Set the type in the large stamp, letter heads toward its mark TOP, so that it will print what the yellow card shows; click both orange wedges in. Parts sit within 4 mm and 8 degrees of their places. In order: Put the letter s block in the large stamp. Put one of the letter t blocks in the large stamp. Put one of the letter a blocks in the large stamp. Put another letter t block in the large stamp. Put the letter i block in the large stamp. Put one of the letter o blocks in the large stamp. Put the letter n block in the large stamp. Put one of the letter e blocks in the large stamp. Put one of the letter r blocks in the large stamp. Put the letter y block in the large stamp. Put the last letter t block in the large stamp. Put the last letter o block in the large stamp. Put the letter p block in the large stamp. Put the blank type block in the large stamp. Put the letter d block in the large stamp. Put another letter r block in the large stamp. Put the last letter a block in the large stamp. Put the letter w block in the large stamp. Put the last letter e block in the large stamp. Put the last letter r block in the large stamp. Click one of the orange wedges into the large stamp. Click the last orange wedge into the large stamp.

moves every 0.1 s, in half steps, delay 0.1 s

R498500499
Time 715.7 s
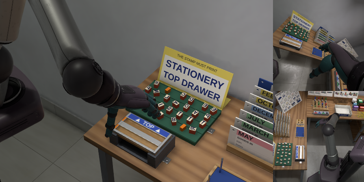C543 R490679420500600500578500563096t515488623i521606624m504606625r487607622l472604602e434590469

B500495500
B500484500
B499468500
B499454501
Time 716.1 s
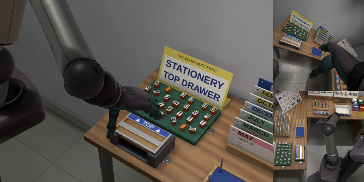C543 R492679417500600500578500563096t515488623i521606624m504606625r487607622l472604602e435590467

R505502491 B499445501
B499443500
B498446500
B499455501
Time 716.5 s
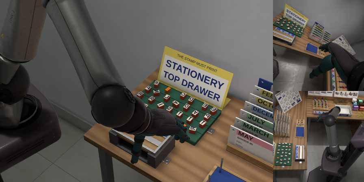C543 R505679400500600500578500563096t515488623i521606624m504606625r487607622l472604602e449590450

B499468501
B500484500
hold
hold
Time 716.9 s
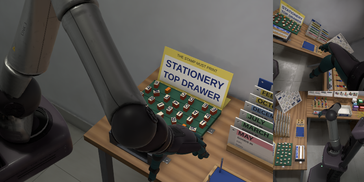C543 R514679388500600500577500563096t515488623i521606624m504606625r487607622l472604602e457590439

hold
hold
hold
hold
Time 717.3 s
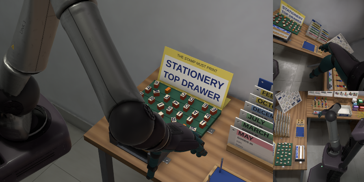C543 R514679389500600500577500563096t515488623i521606624m504606625r487607622l472604602e457590439

hold
hold
Rm500497500
Ri498500500m500480498r500487501l500497502
Ri496500500m500453483r500460494l502476507
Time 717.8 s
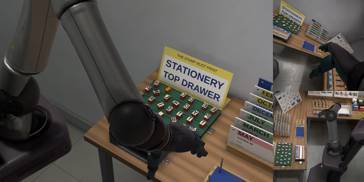C543 R514679389500600500577500563096t515488623i521606624m504606625r487607622l472604602e457590439

Ri495500500m502445459r502439468l506444494
Rm503462455r503450451l507440465
Ri498500500m502486468r502476458l504463454
Rl501492468
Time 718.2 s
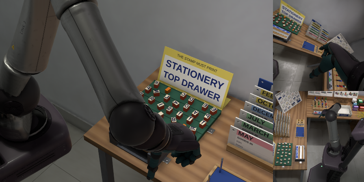C543 R514679389500600500577500563072t515488623i516604624m506545582r490541582l478540584e457590439

Rr500500494l500501486
Rt500502501i500498501r500501494l501501494
R502500507t500512501i500489501
R507500519500498500500i500488501
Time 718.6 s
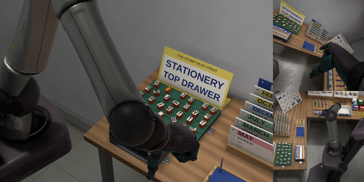C543 R514679389500600500577500563070t515489623i515604624m506544575r490540568l479539560e457590439

R517500545500496500500t500513501i500487500
R529500574500494500500i500488500
R538498606500492500500t500506499i500487500
R539498628500492500500t500509499i500487500
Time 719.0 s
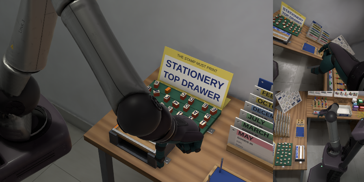C543 R517679397500600500576500565046t515503625i515585625m506544575r490540566l479539559e455589441

R534498643500490500500t500510500i500488500e444484537
R528500650500490500500t500510500i500494500e442486532
R519500653501490498500t500510500i500495500e440486525
R511498657501490498500t500509500
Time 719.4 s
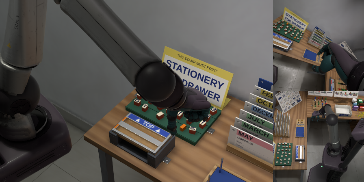C543 R523679420499600500572501569028t515515625i516573625m506544575r490540566l479539559e447587447

R499498655501490498500t500503499i500493499m500500499
R491500654500490500500t500500499i499499500m500499500
R482518650500490500500t500507499i500494499
R474546647500490500500t501521496i502482495m500500497r500500497l500501498
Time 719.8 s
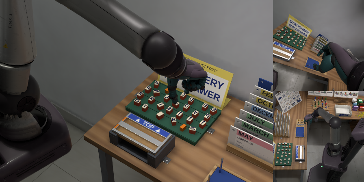C543 R524679446500600499568501573021t515520624i515569625m506543574r490540566l479539559e436584448

R474590643503490499500t500500501i500501500m500501500r500500499l500500501
R477630639503490499500t500495501l500500501e555526572
R485640621500492500500i499512503m500500502r500500501
R493626601500494500500
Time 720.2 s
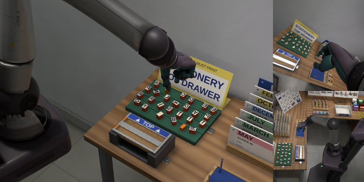C543 R520694470500600500564500577016t515525624i516567625m506544574r490540565l479539559e437585453

R499604582500494500500
R502592572
R504588568501494498500
R504588568
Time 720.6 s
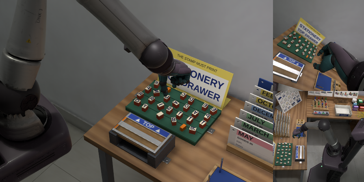C543 R520710483499600499561501579018t515523624i516570626m506544574r490540566l479539560e448592465

R503588570501494498500
R505586571e548562568
R503586570503496499500e543568570
R505586571503496499500
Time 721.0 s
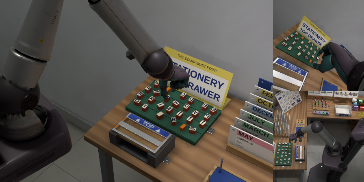C543 R521727496500600499559501581018t515523624i516570626m506544574r490540566l479539560e457601475

R502588572503494499500
R503586570500494500500
R503594576500494500500
R504602585500494500500
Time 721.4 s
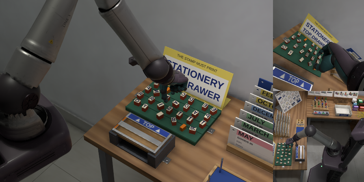C543 R522741509500600500556501583018t515523624i516570626m506544574r490540566l479539560e463613486

R504590575
R503564551
R500532525
hold
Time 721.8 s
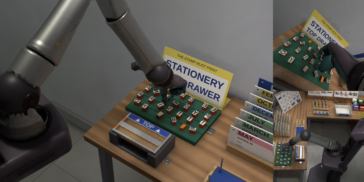C543 R522755520499600499555501584018t515523624i516570626m506544574r490540566l479539560e467626495

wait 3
R499498497
hold
R497496495
hold
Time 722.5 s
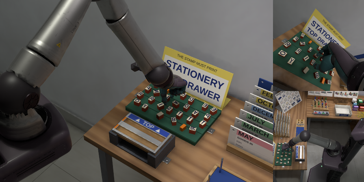C543 R522756521500600500555500584018t515523624i516570626m506544574r490540566l479539560e467628497

hold
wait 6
R501502498
R503522497
R504542493
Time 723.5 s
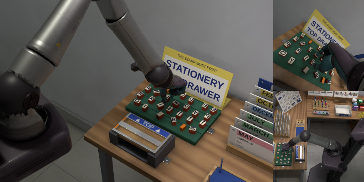C543 R522756521500600500555500584018t515523624i516570626m506544574r490540566l479539560e467628496

R504548493
R504540493
R504526495
R501520496
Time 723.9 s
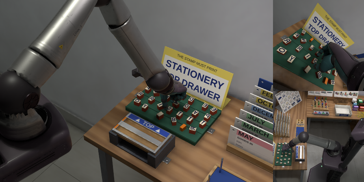C543 R523762520499600500555501584018t515523624i516570626m506544574r490540566l479539560e469634499

R501518498
R499518497
hold
R499506497
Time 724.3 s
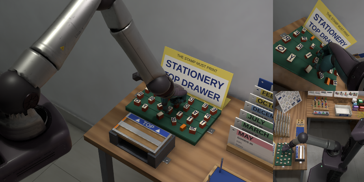C543 R523766520500600500555500584018t515523624i516570626m506544574r490540566l479539560e470637500

hold
hold
hold
R501500498t500504501i500494500
R501502498
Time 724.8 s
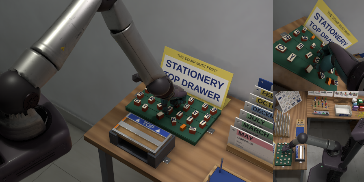C543 R523767520500600500555500584018t515523624i516570626m506544574r490540566l479539560e470638500

Rt500505500i500494500
Rt500506500i500494500
R499494497t500506500i500494500
R499484497t500501499i500497499
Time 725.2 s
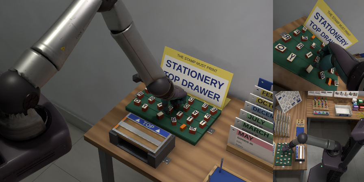C543 R523767520500600500555500584010t515528625i516563626m506544574r490540566l479539560e470638500

R499468497501500498500t500507497i501491497m500500499r500500499l500500499
R499452496t501514495i502486495m500500497r500500497l501500497
R498440487t502519494i503484494
R493434470i503484494m500500497r500500497l501501497
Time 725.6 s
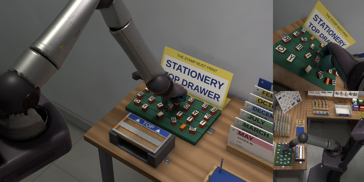C543 R523763520500600500555500584009t515529624i515561625m506544573r490540565l479539558e469635499

R487434443i503483494m500500497r500500497l501500498
R481440414m500500497l500500498e499438456
R476454390m500500497r500500497l500500498e508450454
R472470376
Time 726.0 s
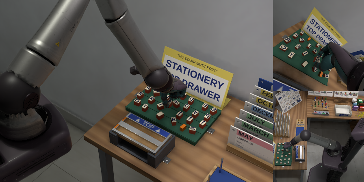C543 R522753512501600500555500584008t515529624i516561625m507544569r490540561l479540555e467625494

R470484369m500500497r500501497l500501498
R468494368
R472500378m500500497l500501498
R476502396
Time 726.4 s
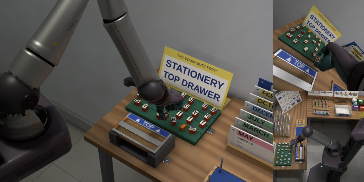C543 R517749492501600500555500584008t515529624i516561625m507544566r490540558l478541553e470620488

R484504426m500501498r500501499l500501499
R489506455
R494506479
R497508491m500500499r500501499
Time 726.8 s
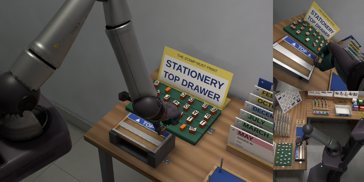C543 R514750478501600500555500584008t515529624i516561625m507545564r490541557l478542551e475621484

hold
R499504497
hold
hold
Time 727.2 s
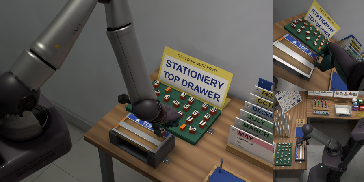C543 R514751477500600500555500584008t515529624i516561625m507545563r490542556l478542551e476622484

R500500500
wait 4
R499504497503506499500
R497510495504510499500
R497518495503510499500
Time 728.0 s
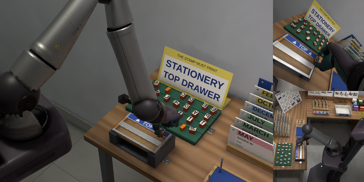C543 R514751477501600500555499583008t515529624i516561625m507545563r490542556l478542551e476622484

R499522496
R499524497501502498500
R501522498
R501518496
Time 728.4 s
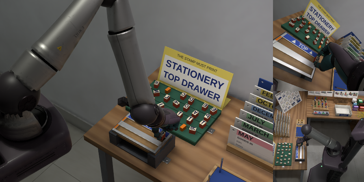C543 R514755477501600501559498581008t515529624i516561625m507545563r490542556l478542551e478626485

R503514497
hold
Rt503518495r499501500
hold
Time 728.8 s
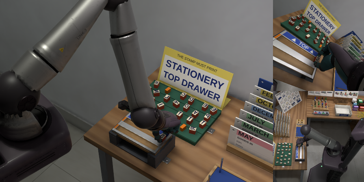C543 R514757477502600502559498581008t515530624i516561625m507545563r490542556l478542551e479628485

hold
Rt501509498i501492498
Rt499500500i500499500r501500500
Rt500498500i500502500
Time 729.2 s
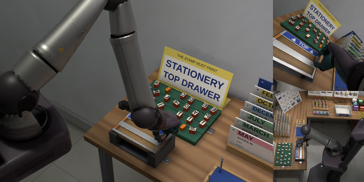C543 R514757477501600501559498581009t516529624i516561625m507545563r489543556l478542551e479628485

Rt500496500i500504500
Rt500496500i500504500
hold
Rt500496500i500502500
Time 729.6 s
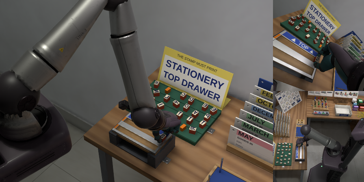C543 R515757477502600502559498581012t515527624i516564626m507545563r491543556l478542551e479628485

Ri500502499
R497498495t500496501i500502500
R497488495t500496501
R497478495
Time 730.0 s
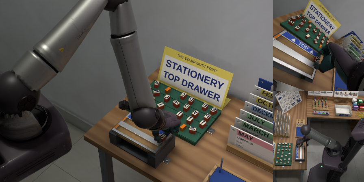C543 R515757477502600502559498581015t515525624i516567625m507545563r491543556l478542551e480628485

R499470497t500501500i500501500m500499503r499499502l500499501
R505470504500502500500t500503500i499501500m500499507l500500503
R516474509500504500500m500498507r500498506l500499504
R534480524500508500500m500500506r500499504
